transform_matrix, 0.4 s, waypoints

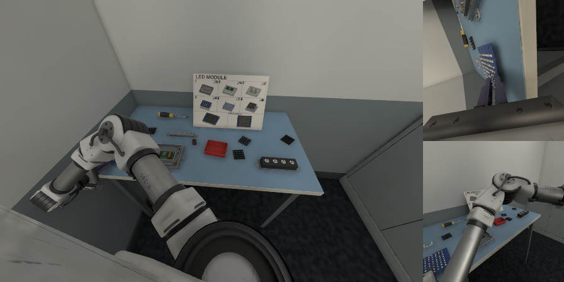R 465 601 36, 88 18 -43, -42 -9 -90, 7. Base. Camera 247 24 579, 66 20 -72, 29 -96 0
matrix: 0.201 -0.422 0.884 0.465 -0.980 -0.093 0.178 0.601 0.007 -0.902 -0.432 0.036; gripper: 0.007
base: 0.000 0.000 0.000

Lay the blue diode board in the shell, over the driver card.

matrix: 0.208 -0.423 0.882 0.472 -0.978 -0.096 0.185 0.602 0.006 -0.901 -0.434 0.020; gripper: 0.009
